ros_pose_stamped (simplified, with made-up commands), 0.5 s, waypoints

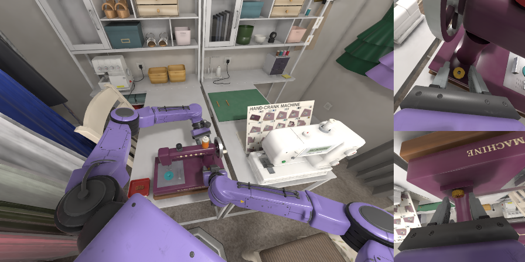R 404 139 128, 57 44 -69, -62 79 -1, 45. L 494 214 125, -39 -58 -72, -84 55 1, 45. Base. Camera 118 41 719, 58 35 -74, 52 -85 0
right_pose: {position: {x: 0.4038, y: 0.1389, z: 0.1282}, orientation: {x: -0.303, y: 0.869, z: 0.125, w: 0.371}}
right_gripper: {position: 0.0453}
left_pose: {position: {x: 0.4938, y: 0.2138, z: 0.1251}, orientation: {x: 0.442, y: -0.814, z: 0.176, w: 0.334}}
left_gripper: {position: 0.0451}
base: {forward: 0.0000, left: 0.0000, turn_left: 0.000}

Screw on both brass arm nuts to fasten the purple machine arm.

right_pose: {position: {x: 0.4057, y: 0.1379, z: 0.1240}, orientation: {x: -0.519, y: 0.756, z: 0.227, w: 0.328}}
right_gripper: {position: 0.0000}
left_pose: {position: {x: 0.4926, y: 0.2148, z: 0.1232}, orientation: {x: 0.641, y: -0.666, z: 0.265, w: 0.275}}
left_gripper: {position: 0.0003}
base: {forward: 0.0000, left: 0.0000, turn_left: -0.001}
